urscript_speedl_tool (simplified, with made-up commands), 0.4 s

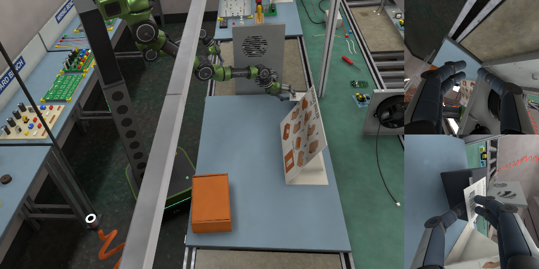R 374 1264 1585, 89 42 -18, 42 -91 -8, 9, tips 0 -14 145, 12 13 147, -12 12 147. L -39 1233 1895, 11 70 -70, 84 31 44, 20, tips 0 19 145, 12 -18 146, -12 -18 146. Base. Camera 1342, -8 69 72, 99 11 0

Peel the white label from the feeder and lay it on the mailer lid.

right: speedl(in_tool([0.000, 0.000, 0.000, 0.00, 0.00, 0.00]), a=5)
right: rq_move(255)
right: set_thumb([0.000, 0.013, 0.000])
right: set_index([0.000, -0.013, 0.000])
right: set_middle([0.000, -0.003, -0.002])
left: speedl(in_tool([0.000, 0.000, 0.000, 0.00, 0.00, 0.00]), a=5)
left: rq_move(215)
left: set_thumb([0.000, 0.000, 0.000])
left: set_index([0.000, 0.000, 0.000])
left: set_middle([0.000, 0.000, 0.000])
set_base([0.000, 0.000, 0.000])
